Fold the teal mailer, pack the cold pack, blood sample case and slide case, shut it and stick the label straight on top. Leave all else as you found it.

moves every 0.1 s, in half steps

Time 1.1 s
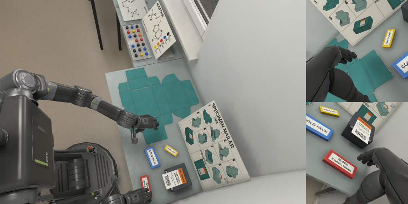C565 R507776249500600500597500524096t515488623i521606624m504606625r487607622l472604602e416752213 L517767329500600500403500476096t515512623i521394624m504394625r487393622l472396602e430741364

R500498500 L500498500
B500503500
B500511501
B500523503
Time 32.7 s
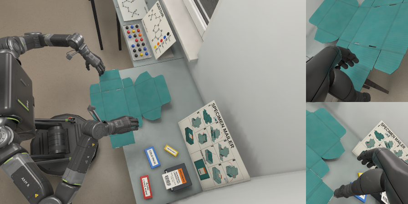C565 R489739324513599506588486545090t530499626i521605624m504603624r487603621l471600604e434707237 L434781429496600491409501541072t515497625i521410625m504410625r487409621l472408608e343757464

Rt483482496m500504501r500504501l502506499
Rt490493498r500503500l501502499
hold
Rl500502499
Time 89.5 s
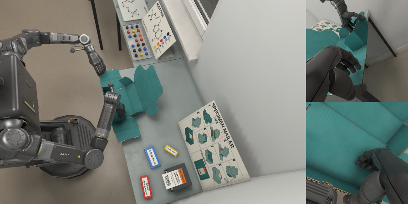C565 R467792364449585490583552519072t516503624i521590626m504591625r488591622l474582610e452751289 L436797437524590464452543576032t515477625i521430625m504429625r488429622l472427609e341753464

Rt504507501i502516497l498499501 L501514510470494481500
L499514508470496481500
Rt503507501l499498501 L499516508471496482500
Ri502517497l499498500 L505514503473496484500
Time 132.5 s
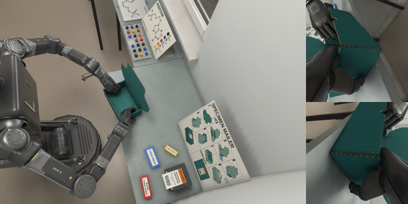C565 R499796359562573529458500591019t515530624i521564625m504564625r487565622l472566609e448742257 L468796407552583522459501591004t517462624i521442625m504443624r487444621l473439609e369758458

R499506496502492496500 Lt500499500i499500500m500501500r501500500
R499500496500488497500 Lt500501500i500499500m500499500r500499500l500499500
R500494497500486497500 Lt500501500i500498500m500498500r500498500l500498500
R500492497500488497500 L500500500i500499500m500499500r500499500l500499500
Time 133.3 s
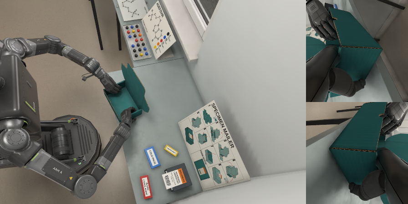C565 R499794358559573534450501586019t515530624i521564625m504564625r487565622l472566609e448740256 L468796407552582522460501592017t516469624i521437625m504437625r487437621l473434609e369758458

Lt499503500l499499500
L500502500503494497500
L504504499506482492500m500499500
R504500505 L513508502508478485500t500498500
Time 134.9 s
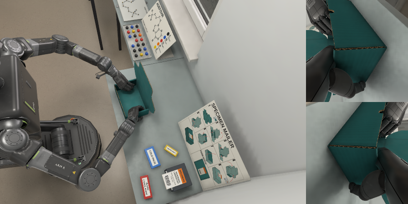C565 R510795361563574523466500594019t515530624i521564625m504564625r487565622l472566609e452740264 L491796413562575522466501594020t515471624i521436625m504436626r487435621l472433609e384753457

R514500501500510500500 L536512514502510496500
R506498500500506500500t500496500i500503500m500503500r500503500l500504500 L519510510500508497500t500503500i500497500m500497500r500497500l500497500
R496490498500504503500 L504502505500504500500
R488480495498500507500t500495500i500505500m500505500r500505500l500505500 L491492502501502504500t500504500i500496500m500496500r500496500l500496500
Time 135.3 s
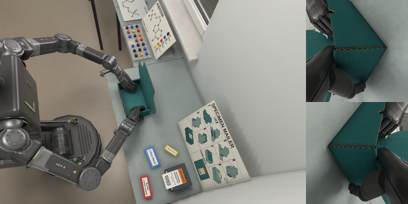C565 R512794361564575519471500596024t515527624i521566625m504566625r487567622l472569609e452740264 L495796415563575519470501596024t515473624i521434625m504434626r487433621l472431609e388751456

R483470496496500511500 L485480498498502510500i500497500m500497500
R480458496496500520500 L482462495493502517500
R478448496492500531500 L479446491490500528500
R478440493490500538500 L478438493488498535500
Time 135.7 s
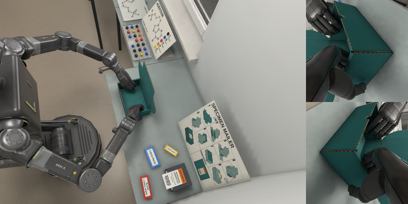C565 R508788360554583516471500596030t515524624i521569625m504570625r487570622l472572609e454736263 L492791414554583516471501596029t515475624i521431625m504431626r487431621l472429609e389747458

R478440493490504540500 L479438494486494539500
R481442490491510542500 L479442497484490540500t500501500r500499500l500499500
R484446488493514538500 L480446501483486536500
R487454479496520532500t500497500i500503500m500502500r500503500l500503500 L477454510484480527500t500503500i500497500m500497500r500497500l500497500
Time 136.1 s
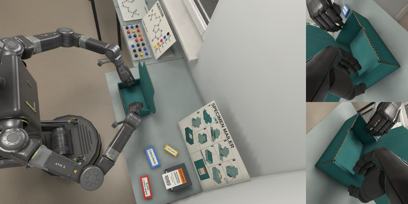C565 R504777357530595509477498597030t515524624i521569625m504570625r487570622l472572609e458729265 L487780413530595509465502594030t515476624i521431625m504431626r487430621l472428609e395740459

R488466465503528524500e495478470 L471466525486472517500
R493474453506536516500t500495500i500504500m500504500r500504500l500504500 L468474536485464510500t500504500i500496500m500496500r500496500l500496500
R494478447508540512500 L465478542487460506500i500497500
R495478446508540512500t501496500i500504500m500505500r500504500l500504500 L466478543487460506500t501504500i500497500m500497500r500496500l500497500
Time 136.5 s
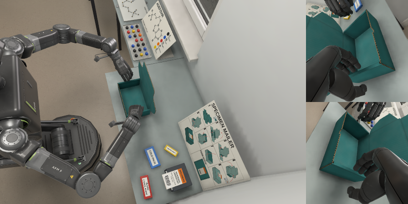C565 R502772349519598506499494600038t514520624i521574625m504573625r487574622l472576609e455725257 L481775419520598505445507583038t514479624i521427625m504427626r487426621l472424609e388738465

R495478446508540512500 L466478543487460506500i500497500m500497500l500497500
R497480447508540512500t500496500i500504500m500504500r500504500l500504500 L467480542487460506500t500504500i500497500m500496500r500497500l500497500
R497480447508540512500 L467480542487460506500t500504500i500496500m500496500r500497500l500496500
R498480449506540510500t500495500i500504500m500504500r500504500l500504500 L464482544490460506500
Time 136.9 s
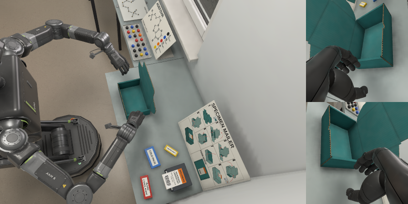C565 R501768339512599507527490596047t515516624i521578625m504578625r487578622l472581609e449723246 L474771427515599501424511564046t515484624i521423625m504422626r487422621l473420609e378737470

R502482453507538508500 L458484550492460507500e443476529
R509486458504536505500t500496500i500504500m500504500r500504500l500503500 L451488553495462507500t500499500i500501500m500501500r500500501l500501500
R514488461503536503500t500497500i500503500r500503500l500503500 L446492557497462505500t500499500r500501500
R515490463503536503500t500496500i500504500m500504500r500504500l500504500 L446494557498464507500t500497500i500501500l500502500
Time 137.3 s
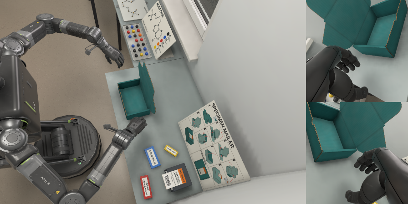C565 R502765331510599508548488587054t515512624i521582625m504582625r487582622l472584609e445721240 L466769436511599500411510544048t515485624i521422625m504422626r487421622l473419609e366732475

R515490463503536500500i500503500r500503500l501501501 L446494557498464507500t500499500i500501500m500501500
R515490463503534500500t500496500i500503500m500503500r500504500l500503500 L446494557498464507500t500498500i500501500m500501500r500501500l500502500
R517488464503534500500t500496500i500503500m500503500r500504500l500503500 L446494557500462506500t500494499i500504499m500503499
R517488464503536500500i500503500m500503500 L445494559500462506500t500498500i500501500m500501500r500502500
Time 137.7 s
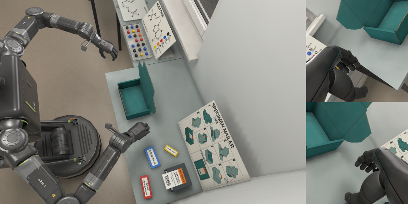C565 R506764324511599507567487573062t515508624i521585625m503586625r487586622l473588609e442720236 L456768447507600501402507520045t515483624i521423625m504423626r487423621l473421609e354725479

R517490464503536500500t500496500i500504500m501504500r500503500l500503499 L446494557498464507500t500493499i500504500m500503499l500501500
R515490463501536502500r500503500l500502499e493492492 L446494560499462508500t500501500i500500501m500501500r500502500l500502500
R517490464503534503500t500496500i500504500m500504500r500504500l500504499e493492492 L446496557499464508500i500501500m500501500
R515490471501528502500e498490494 L455496549500470506500
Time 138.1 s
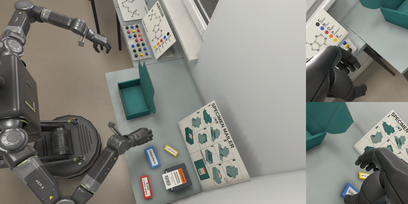C565 R510762316512599506585487552072t515503624i521590625m504590625r487591622l473592608e440718234 L444767460502600501400502492039t515479624i521426626m504425625r487425621l473423609e343717480

R508496482500518500500e499498498 L474496528
hold
L502498499500498500500
hold
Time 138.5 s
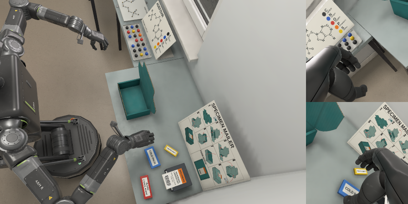C565 R511761314512599505588486545075t515502624i521592625m504592625r487593622l473594607e440718234 L440766464501600501401501485040t515480624i521426625m504425625r487425621l473423609e340714480

hold
R523520477500502506500t500499500i500501500m500501500
R545540458498504510500r500501500l500501500
R562554443495506512500t500498500i500502500m500502500r500502500l500502499
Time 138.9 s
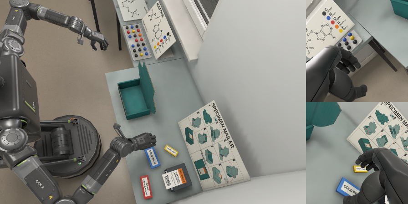C565 R515765310509599504589490544076t515501624i521592625m504593625r487593622l473595607e440719235 L441767464501600501401501484040t515480624i521426625m504425625r487425621l473423609e340714480

R563552445495506512500l500501500
R563552445496508511500t500498500i500502500m500502500r500502500l500502499
R557550447496506511500
R536532466497504505500
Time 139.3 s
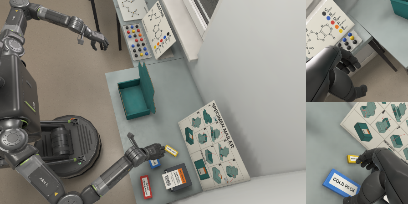C565 R527776300500600501592499540080t515499624i521595625m504595625r487595622l473596606e444722239 L441767464501600501401501484040t515480624i521426625m504425625r487425621l473423609e340714480

L497498500
R500498497
hold
hold
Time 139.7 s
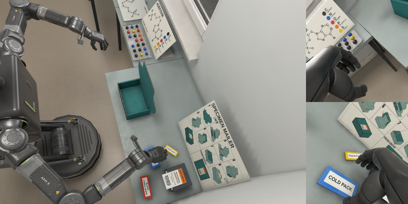C565 R529777298500600500592500539081t515499624i521595625m504595625r487595622l473597606e445722240 L441767464501600501401501484040t515480624i521426625m504425625r487425621l473423609e340714480

R500546500
R500590500
R497604500e503534516
R500574500e503522513
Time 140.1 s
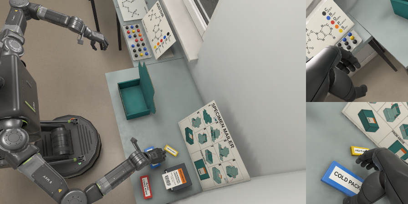C565 R529791298500600500592500539081t515499624i521595625m504595625r487595622l473597606e445727242 L441767464501600501401501484040t515480624i521426625m504425625r487425621l473423609e340714480

R498548501
R497528500
R499512498
hold
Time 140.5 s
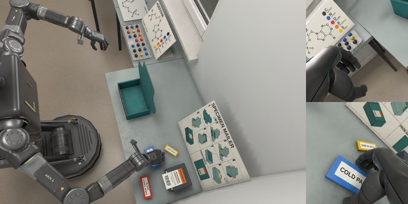C565 R529798298500600500592500539081t515499624i521595625m504595625r487595622l473597606e445729244 L441767464501600501401501484040t515480624i521426625m504425625r487425621l473423609e340714480

hold
hold
Rt500508500i500494500m500494500r500495500l500499501
Rt500513500i500488500m500489500r500490500l500494503
Rt500514500i500487500m500488500r500489500l500492503
